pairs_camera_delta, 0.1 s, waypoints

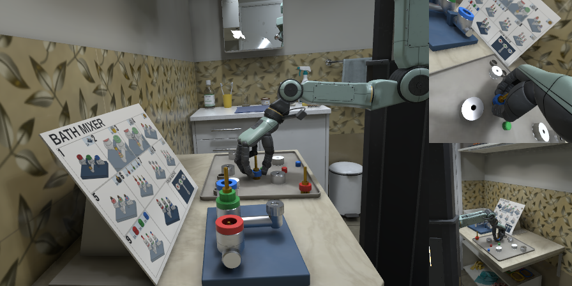R 130 86 930, 7 97 23, -98 12 -18, 24, tips 20 34 148, 31 77 150, 8 78 150, -13 48 73. Base. Camera 337, -7 -97 -23

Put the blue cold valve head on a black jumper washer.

position x=-1 y=-8 z=-7 rotation rx=-0.2 ry=-3.1 rz=-0.7 grip=-14 thumb thumb_x=+1 thumb_y=+9 thumb_z=-2 index index_x=-1 index_y=-4 index_z=-1 middle middle_x=+0 middle_y=-3 middle_z=-1 ring ring_x=+0 ring_y=+1 ring_z=-4
